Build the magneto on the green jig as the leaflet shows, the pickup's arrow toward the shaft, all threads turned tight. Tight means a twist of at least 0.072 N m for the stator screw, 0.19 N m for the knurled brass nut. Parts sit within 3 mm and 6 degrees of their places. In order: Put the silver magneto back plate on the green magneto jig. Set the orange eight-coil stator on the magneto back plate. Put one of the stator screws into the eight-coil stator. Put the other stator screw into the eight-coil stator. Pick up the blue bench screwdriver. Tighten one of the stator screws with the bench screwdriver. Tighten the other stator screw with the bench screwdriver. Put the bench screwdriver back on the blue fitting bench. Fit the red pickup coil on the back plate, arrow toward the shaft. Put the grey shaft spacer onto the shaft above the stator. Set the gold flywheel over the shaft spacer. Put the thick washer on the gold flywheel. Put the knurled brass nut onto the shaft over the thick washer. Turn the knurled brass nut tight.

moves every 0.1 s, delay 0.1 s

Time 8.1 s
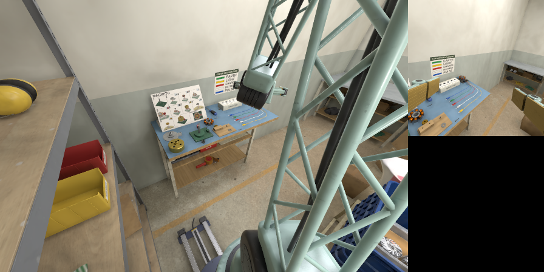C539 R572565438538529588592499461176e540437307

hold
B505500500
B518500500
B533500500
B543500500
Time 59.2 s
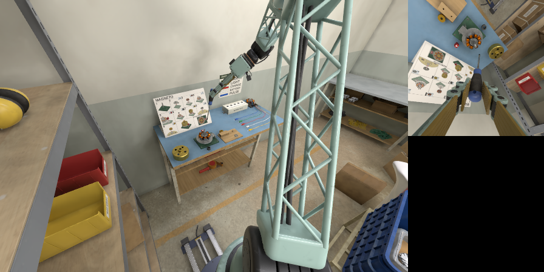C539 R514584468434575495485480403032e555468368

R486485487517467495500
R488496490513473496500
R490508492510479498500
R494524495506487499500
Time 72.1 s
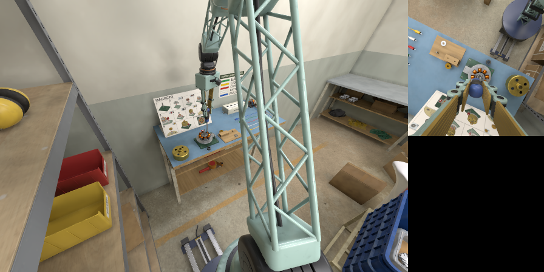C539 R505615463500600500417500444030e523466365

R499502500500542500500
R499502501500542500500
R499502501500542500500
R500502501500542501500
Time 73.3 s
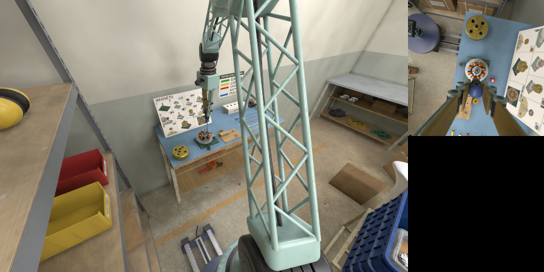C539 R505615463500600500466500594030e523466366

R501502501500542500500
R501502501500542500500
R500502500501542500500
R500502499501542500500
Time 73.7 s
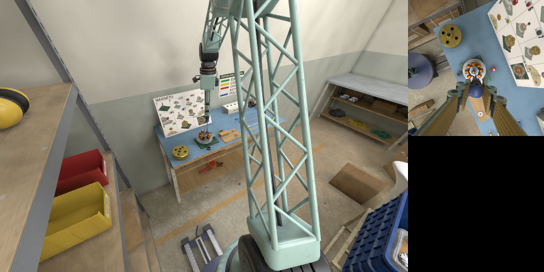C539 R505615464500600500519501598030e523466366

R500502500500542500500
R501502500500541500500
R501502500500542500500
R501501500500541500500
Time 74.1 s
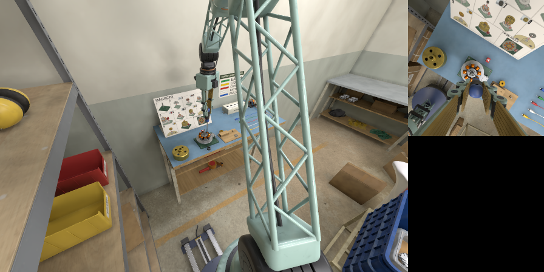C539 R506615463500600500571500570030e523466366

R500499500500528500500
R500496500
R500495500500489500500
R500496500501470500500
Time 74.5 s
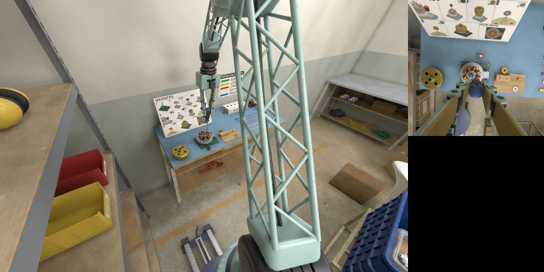C539 R506614463500600500589500545030e523466365

R500499500500460500500
R499500500500459500500
R499500500500459500500
R499500500500459500500
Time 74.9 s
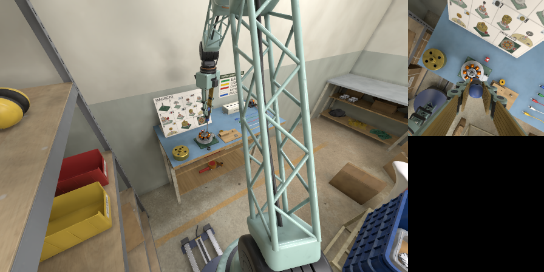C539 R505613463500600500545500589030e523466365

R500500500500459500500
R500500500500459500500
R500500500500459500500
R500499499500459500500
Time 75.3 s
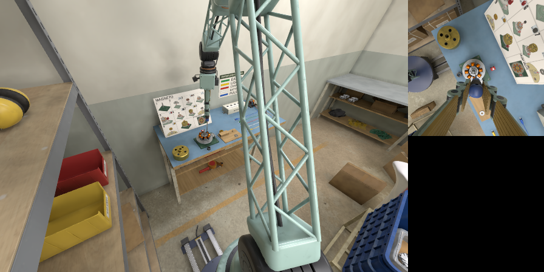C539 R505614463500600500493500600030e523466365

R500500500500459500500
R500500500500458500500
R499500500500459500500
R500499499500459500500
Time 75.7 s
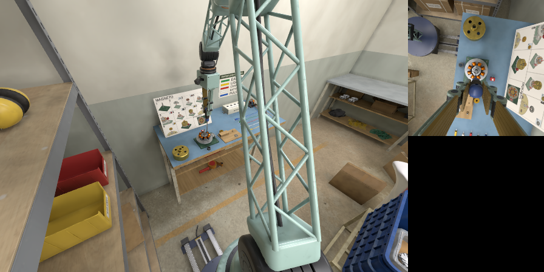C539 R505614463500600500437500578030e523466365

R500500499500459500500
R500500499500458500500
R500500500500458500500
R500499500500459500500
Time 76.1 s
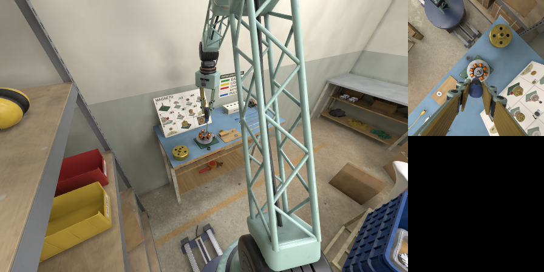C539 R505613463500600500402500521030e523466365

R500500500500459500500
R500500499500459500500
R501500499500459500500
R501499500501459500500
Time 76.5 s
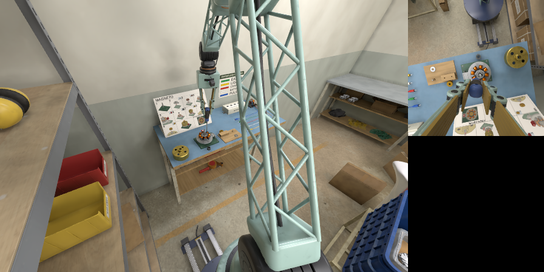C539 R505613463500600500408500462030e523466365

R500500500500458500500
R500500500500458500500
R500500500500459500500
R501499500500459500500
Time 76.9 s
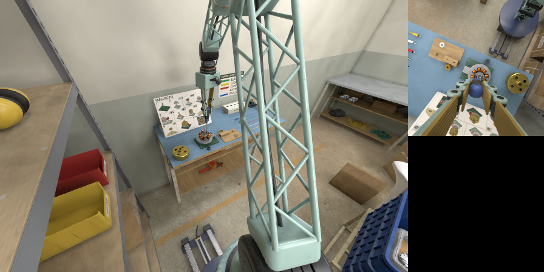C539 R505614463500600500440500420030e523466365

R501499500500459500500
R501500500500458500500
R500500500500458500500
R500500500501459500500
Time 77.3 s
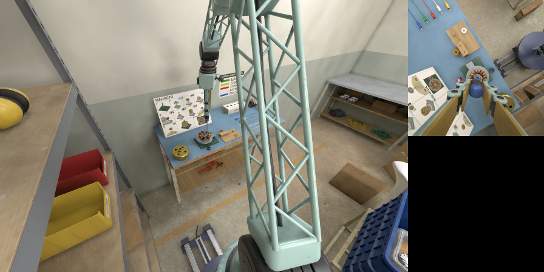C539 R506613463500600500497500400030e523466365

R500500501501459500500
R500500500500469500500
R500500500500485500500
R500502500
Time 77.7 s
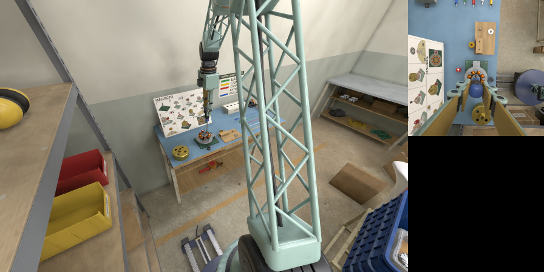C539 R506614463500600500545500411030e523466365

R501504500
R500505500
hold
hold
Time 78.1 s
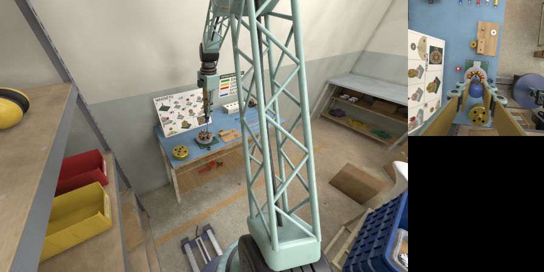C539 R506615463500600500546500411030e523466365

R500501500
hold
R500501500500510500500
R500501500500527500500
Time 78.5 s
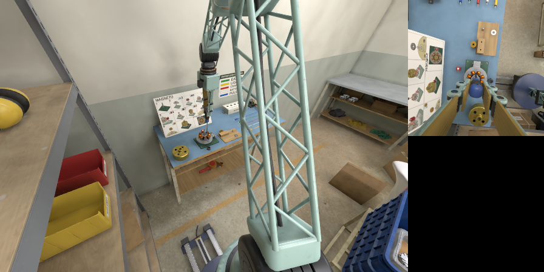C539 R506615463500600500545500411030e523466365

R500502500500538500500
R500502500500541500500
R500502500500542500500
R499502500500543500500
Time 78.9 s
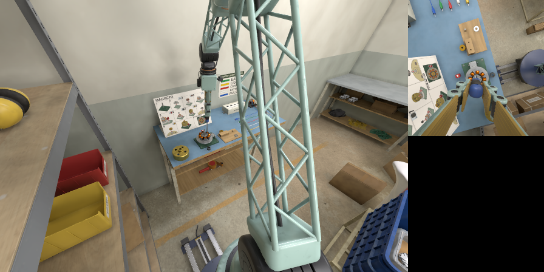C539 R506615463500600500485500401030e523466365

R500502500500542500500
R499502500500542500500
R500502500500542501500
R500502500500542501500
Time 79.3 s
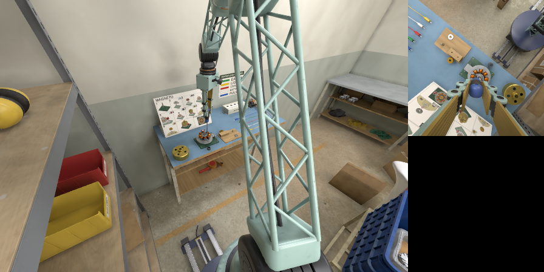C539 R505615463501600500437500423030e523466365

R500502500500542501500
R499502500500542500500
R499502501500542500500
R499502501500542500500
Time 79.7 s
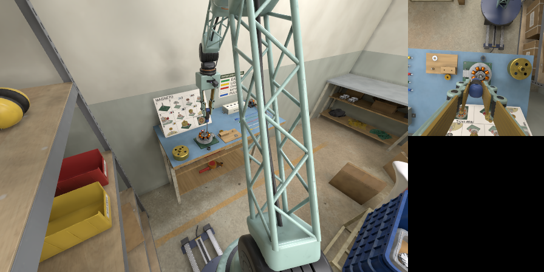C539 R505615463500600500404500472030e522466365

R500502501500542501500
R500502500501542501500
R500502500501542500500
R500502501500542500500
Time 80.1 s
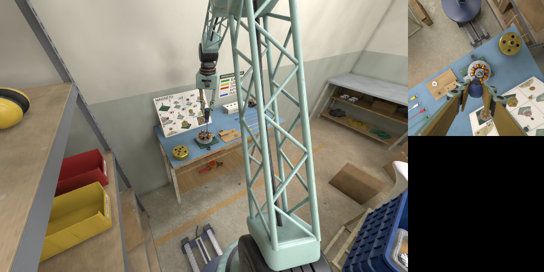C539 R505615463500600500408500539030e523466365

R500502501500542500500
R500502501500542501500
R500502500501542500500
R500502501501542500500
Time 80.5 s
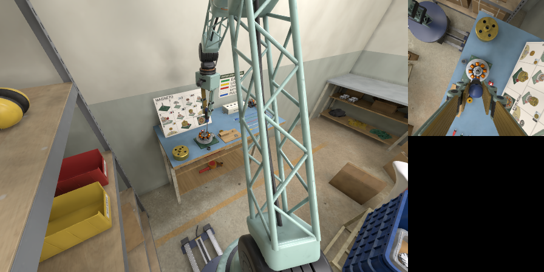C539 R505615463500600500447500585030e522466366

R500502501501542500500
R501502501500542500500
R501502501500542500500
R501502500501542500500
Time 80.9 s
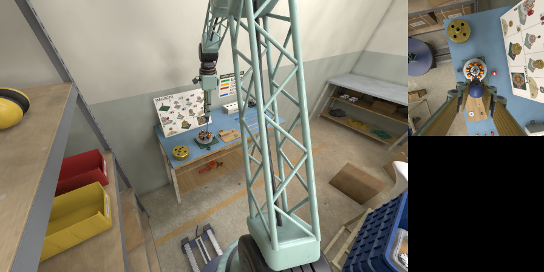C539 R505615464500600499505501600030e523467366

R500502499501542500500
R500502500501542500500
R500502501500542500500
R501502501500542500500
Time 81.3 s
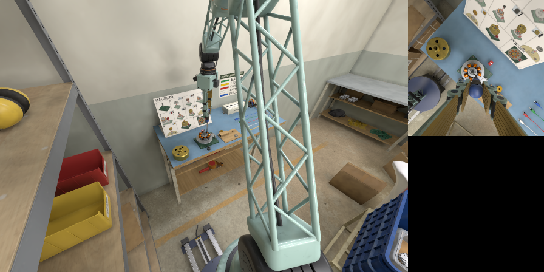C539 R505615463500600500561500579030e523466366

R501502500500542500500
R501500499501535500500
R500497499501519500500
R500495500500498500500
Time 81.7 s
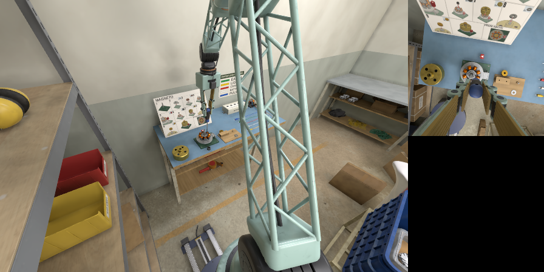C539 R506615463500600500590500544030e523466365

R500496501500477500500
R500499501500464500500
R500500500500459500500
R499499500500459499500
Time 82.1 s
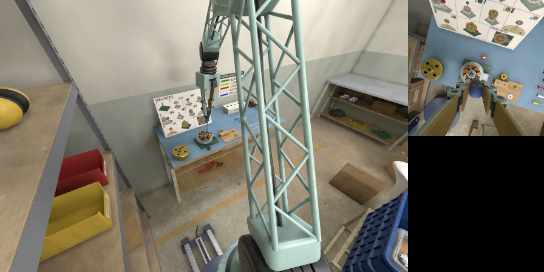C539 R506614463500600500568500573030e523466365

R499499500500459499500
R499500500500459500500
R500500500500459500500
R500500500500459500500
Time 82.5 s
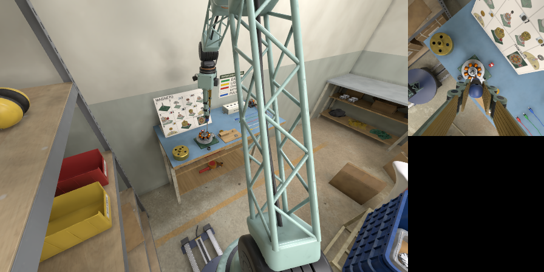C539 R505614463500600500515500599030e523466365

R500499499500459500500
R500500499500458500500
R500500499500458500500
R500500500500459500500
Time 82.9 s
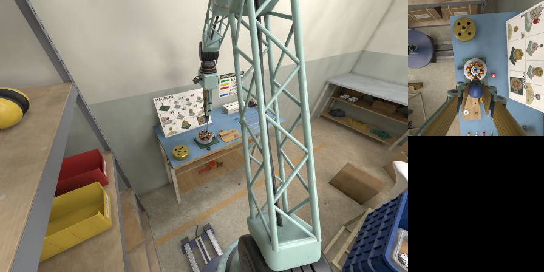C539 R505614463500600500455500589030e523466365

R500500500499459500500
R500500500499459500500
R500500500500459500500
R500499499501458500500
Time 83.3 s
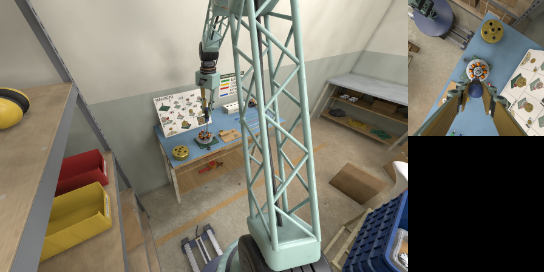C539 R505614463500600499412500548030e523466365

R500499499501458500500
R500500499500459500500
R500500500500459499500
R500500500500459499500
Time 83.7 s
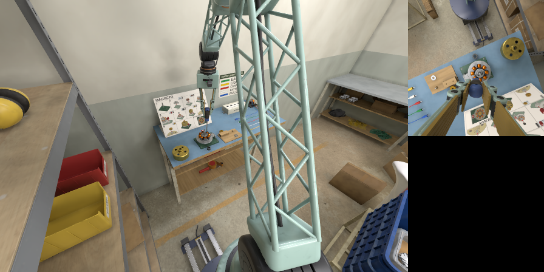C539 R505614463500600500401500490030e523466365

R500499500500459500500
R501500500500459500500
R501500500500458500500
R500500500500458500500
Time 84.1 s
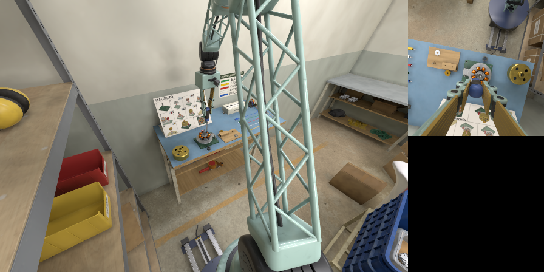C539 R505614463500600500430500429030e523465365

R500500500500459500500
R500500500500459500500
R501500500500459500500
R501499500500459500500
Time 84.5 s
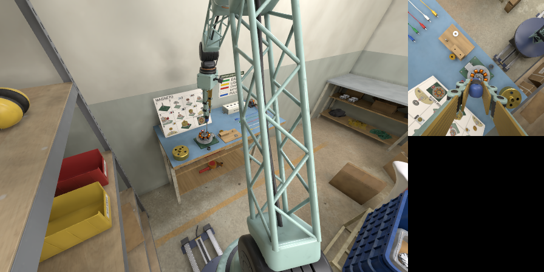C539 R505614463500600500476500403030e523466365

R501499500500459500500
R500500500500458500500
R500500500500463500500
R500501500500479500500
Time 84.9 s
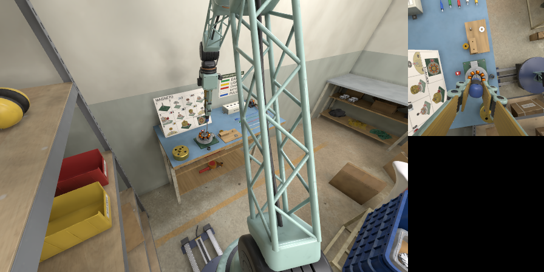C539 R506614463500600500535500406030e523466365

R500501500
R500504500500499500500
R500505500
hold
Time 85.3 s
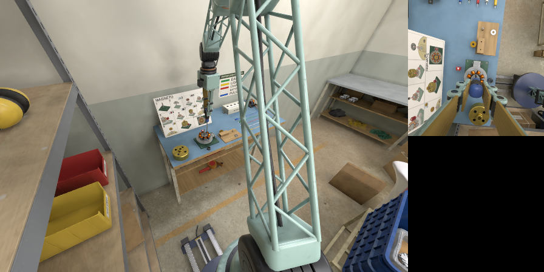C539 R506615463500600500546500411031e523466365

hold
R500501500500517500500
R500501500500534500500
R500502500500542500500
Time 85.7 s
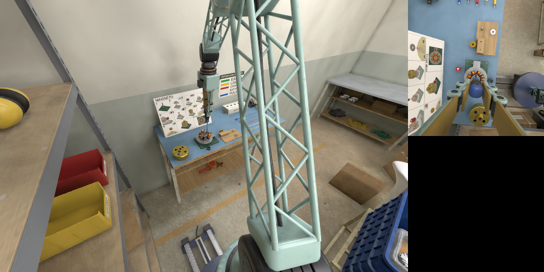C539 R506615463500600500524500403030e523466365

R499502500500542500500
R499502500500541500500
R499502500500541500500
R500502500500542501500
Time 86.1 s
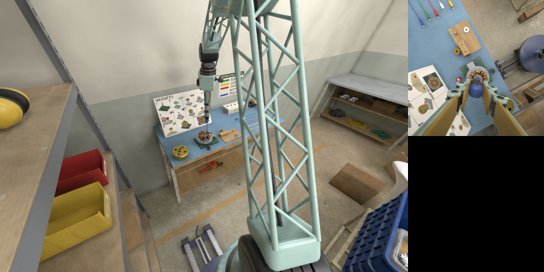C539 R505615463500600500472500404030e523466365

R500502500500542501500
R500502500500542500500
R499502500500542500500
R499502500500541500500
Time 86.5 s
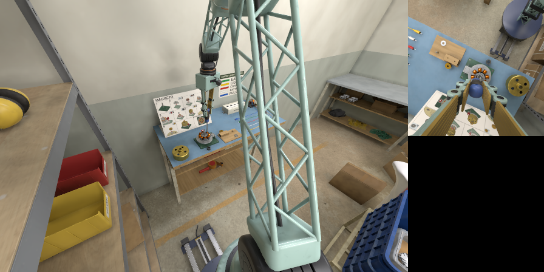C539 R505615463500600500422500438030e523466365

R500502500500541501500
R500502501500542501500
R500502501500542501500
R499502501500542500500
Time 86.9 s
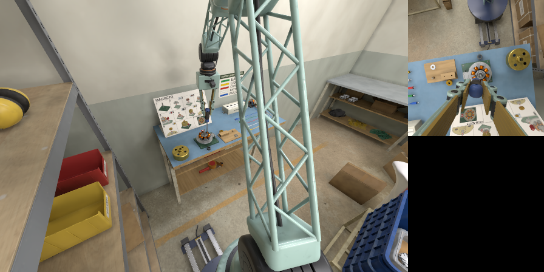C539 R505615463500600500400500501030e523466366

R499502501500541500500
R500502500500541500500
R501502500501542501500
R501502500501542501500
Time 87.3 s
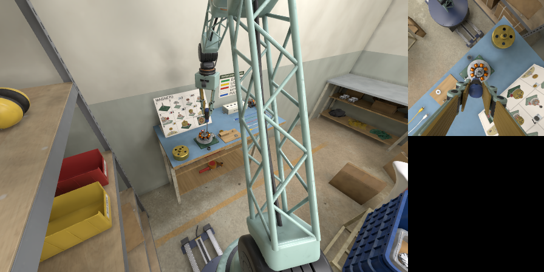C539 R505615463501600500414501552030e523466366

R500502501500542500500
R499502502500542500500
R500502501500541500500
R501502500501541500500
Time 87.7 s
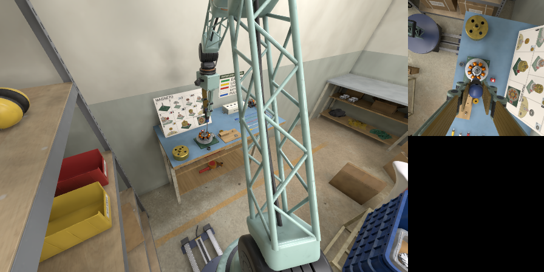C539 R505615463501600499466501594030e522467366

R501502500501542501500
R500502500501542500500
R500502501500542500500
R500502501500542500500
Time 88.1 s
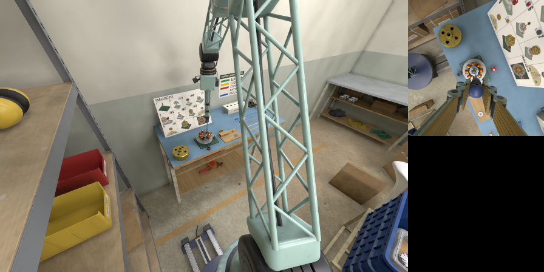C539 R505615463500600500519500598030e523467366

R501502500501541500500
R501502499501541500500
R500502500501542500500
R500501501500541500500
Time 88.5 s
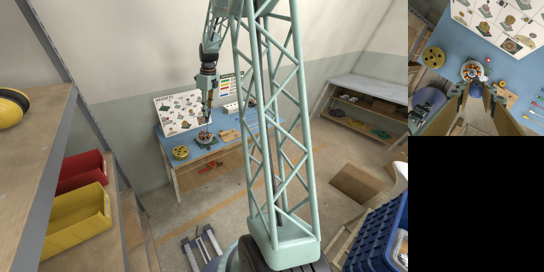C539 R506615463500600500577500564030e523466366

R500499501500528500500
R501496500
R500495500501489500500
R500496500501470500500
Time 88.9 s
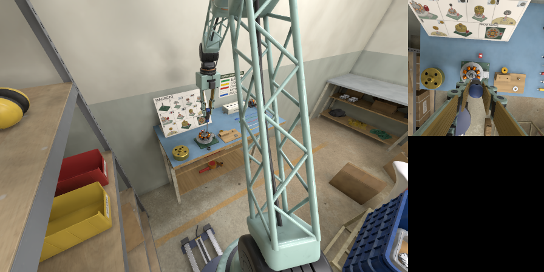C539 R506614463500600500590500545030e523466365

R499499500500460500500
R500500500499459500500
R500500500500459500500
R500500500500459500500
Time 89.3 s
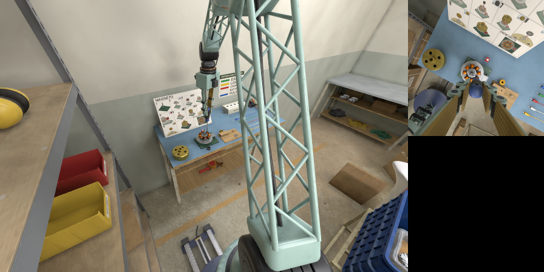C539 R506614463500600500545500589030e523466365

R499500500500459500500
R499500500500459500500
R500500500500459500500
R500499500500459500500
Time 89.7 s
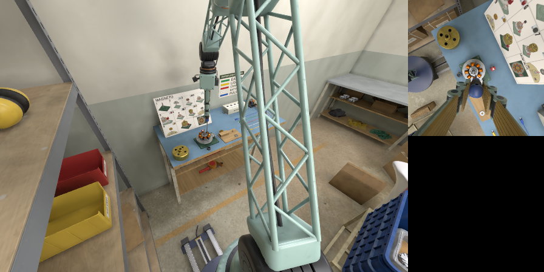C539 R505614463500600500494500600030e523466365

R500499500500459500500
R500500499500459500500
R500500499500458500500
R500500499500458500500
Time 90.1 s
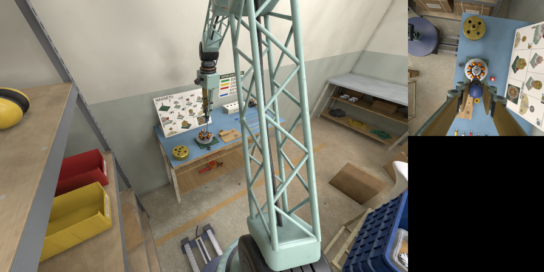C539 R505614463500600500438500578030e523466365

R500500500500459500500
R500500500500459500500
R500500500500459500500
R500499499500459500500
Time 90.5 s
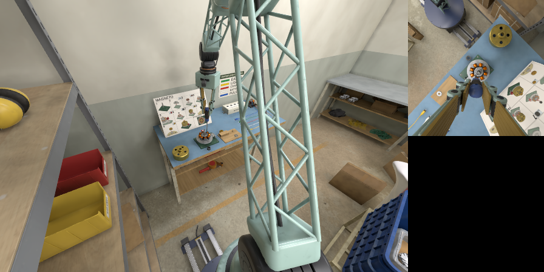C539 R505614463500600500402500521030e523466365

R500500499500458500500
R500500500500458500500
R500500500500459500500
R500499500500459500500
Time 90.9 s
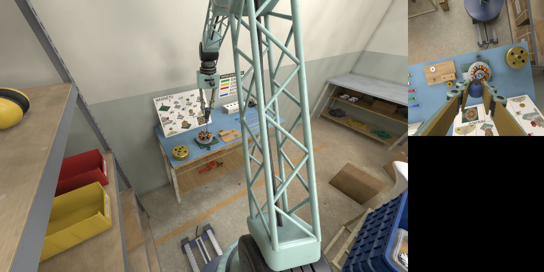C539 R505614463500600500408500462030e523466365

R501499500501459500500
R501500500501459500500
R500500499500459500500
R500500500500458500500
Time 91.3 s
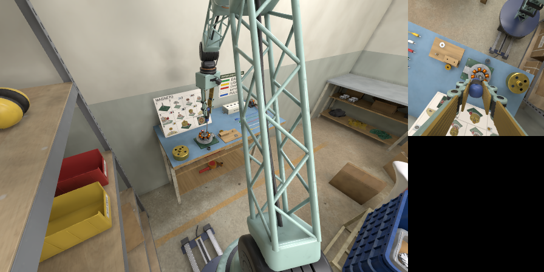C539 R505614463500600500440500420030e523466365

R500500500500458499500
R501500500500459500500
R500500500500459500500
R501499501500459500500
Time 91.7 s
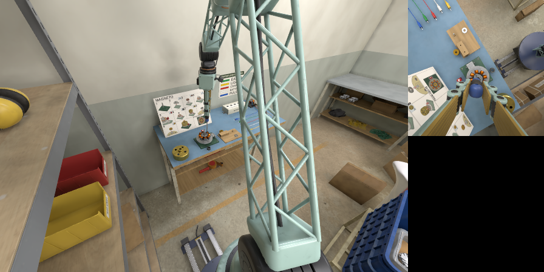C539 R506614463500600500504500400030e523466365

R500499500500459500500
R500500500500469500500
R500501500500485500500
R500503500
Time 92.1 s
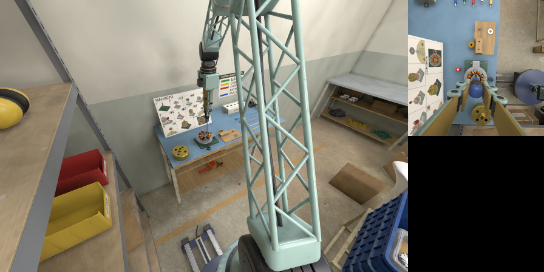C539 R506614463500600500545500411030e523466365

R500505500
R500504500
R500502500500500500500
hold
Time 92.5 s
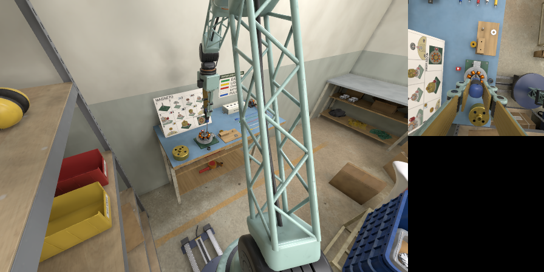C539 R506615463500600500546500411030e523466365

R500501500
hold
R500501500500510500500
R500501500500527500500
R500502500500538500500
